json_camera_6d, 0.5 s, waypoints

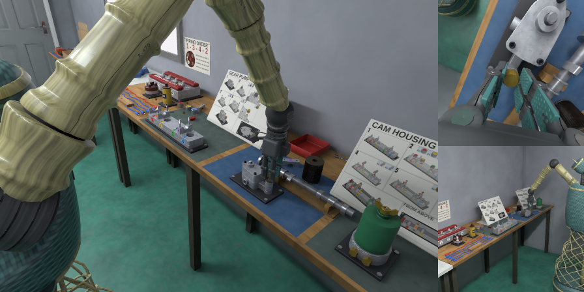R 180 95 950, -2 86 51, 61 -39 69, 25. Base. Camera 641, 2 -87 -49
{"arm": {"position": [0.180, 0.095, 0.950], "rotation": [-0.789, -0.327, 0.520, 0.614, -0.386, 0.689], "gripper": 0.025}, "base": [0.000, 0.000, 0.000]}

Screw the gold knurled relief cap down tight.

{"arm": {"position": [0.179, 0.095, 0.950], "rotation": [0.142, -0.486, 0.863, 0.990, 0.089, -0.112], "gripper": 0.000}, "base": [0.000, 0.000, 0.000]}
